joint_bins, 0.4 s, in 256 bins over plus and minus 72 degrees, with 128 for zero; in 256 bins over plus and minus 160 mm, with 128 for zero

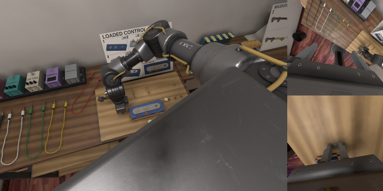R joints 70 16 -111 92 -64 -20 95, 436 -124 27, 0 0 -100, 94 -34 0, 23. L joints 134 20 -131 82 -74 43 143, 576 261 500, 0 0 -100, 0 -100 0, 110. Torso joints 917. Head -36 60. Camera 103 -38 746, 40 -29 -87, -58 -81 0

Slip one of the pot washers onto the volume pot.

128 128 128 128 128 128 128 31 128 128 128 128 128 128 128 255 128 128 128
